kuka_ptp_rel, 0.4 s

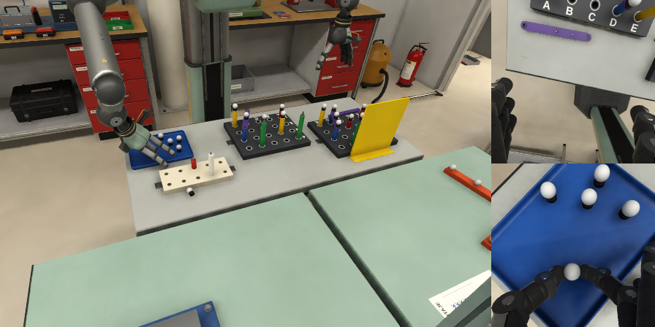R joints 71 60 -105 62 -72 28 54, 419 -468 879, -26 36 -90, 80 60 1, 13, tips 0 -17 145, 23 85 143, 0 13 147, -23 78 145. L joints 118 61 -131 125 -70 2 -120, 414 317 1053, 0 0 -100, 0 -100 0, 126, tips 0 76 145, 23 -74 147, 0 -74 147, -23 -74 147. Torso joints 873. Base. Camera 1276 -611 1540, -64 40 -65, 50 87 4

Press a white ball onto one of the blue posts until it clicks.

R: PTP_REL {A1 -0.68, A2 -0.52, A3 -0.04, A4 -0.77, A5 0.57, A6 0.18, A7 -0.15}
R: GRIP(0.0)
R: SET_thumb({thumb_x 0.0, thumb_y 1.0, thumb_z -0.6})
R: SET_middle({middle_x 0.0, middle_y -0.9, middle_z -0.5})
